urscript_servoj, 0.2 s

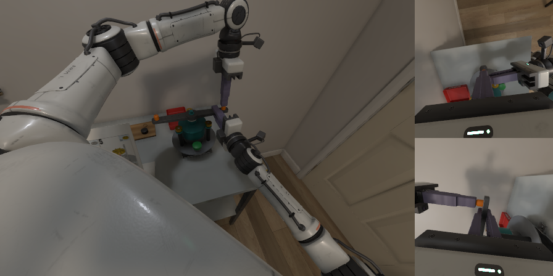R joints 41 -4 -68 79 -20 -17 146, 529 283 1020, 58 81 -1, -1 -1 -100, 13. L joints 99 39 -87 75 95 -100 -3, 550 257 1057, 1 0 -100, -65 -76 0, 0. Torso joints 396. Base. Head 35 48. Camera 134 45 1364, 55 38 -74, 57 -82 0
servoj([0.7177, -0.0727, -1.1794, 1.3791, -0.3560, -0.2951, 2.5474]) # right
rq_move(229) # right
servoj([1.7276, 0.6744, -1.5186, 1.3097, 1.6496, -1.7421, -0.0602]) # left
rq_move(255) # left
set_torso([0.396])
set_base([0.000, 0.000, 0.0000])
set_head([0.6100, 0.8377])

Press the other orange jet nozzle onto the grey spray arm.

servoj([0.7372, -0.0701, -1.1857, 1.3988, -0.3537, -0.3126, 2.5326]) # right
rq_move(254) # right
servoj([1.7078, 0.6798, -1.5246, 1.3199, 1.6403, -1.7245, -0.0567]) # left
set_head([0.6089, 0.8369])
